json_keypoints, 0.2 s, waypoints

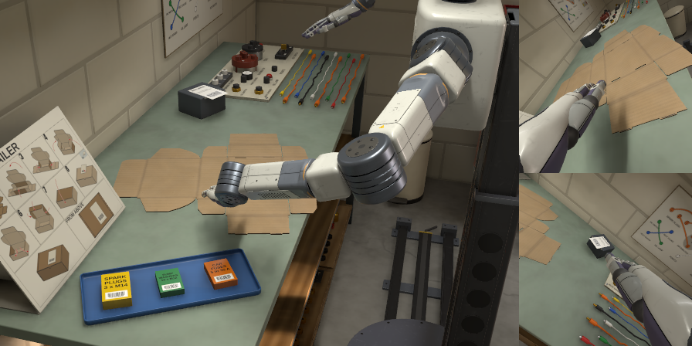R 386 -491 1085, 5 8 -100, 99 9 6, 28, tips 55 104 74, 26 141 100, 4 153 102, -18 145 97, -40 123 85. L 481 312 888, 1 -15 -99, -49 86 -14, 30, tips 55 -104 74, 27 -144 97, 5 -154 102, -17 -145 97, -40 -123 85. Base. Camera 100 1541 1704, 22 -85 -47, -97 -26 1
{"right": {"points": [379.7, -500.8, 1204.1, 362.0, -493.5, 1083.2, 409.7, -489.1, 1086.0], "thumb": [55.1, 104.0, 74.0], "index": [26.2, 140.8, 100.4], "middle": [4.1, 153.2, 102.2], "ring": [-17.5, 144.5, 97.2], "little": [-40.1, 122.6, 85.4]}, "left": {"points": [479.5, 330.4, 1007.0, 468.8, 333.3, 885.0, 493.2, 290.4, 892.0], "thumb": [55.1, -103.8, 74.5], "index": [27.0, -143.5, 96.7], "middle": [4.8, -153.6, 101.5], "ring": [-17.4, -144.6, 97.1], "little": [-40.1, -122.6, 85.3]}, "base": [0.0, 0.0, 0.000]}

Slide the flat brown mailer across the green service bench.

{"right": {"points": [396.6, -514.7, 1176.6, 380.4, -504.2, 1055.8, 427.7, -497.1, 1059.6], "thumb": [55.2, 104.0, 74.0], "index": [26.4, 143.2, 97.2], "middle": [4.0, 153.4, 102.1], "ring": [-17.4, 144.5, 97.1], "little": [-40.2, 122.6, 85.3]}, "left": {"points": [479.5, 330.2, 1007.1, 468.9, 333.2, 885.0, 493.2, 290.3, 892.0], "thumb": [55.1, -103.8, 74.4], "index": [27.1, -143.7, 96.2], "ring": [-17.7, -144.8, 97.0], "little": [-39.9, -122.3, 85.8]}, "base": [0.0, 0.2, 0.000]}
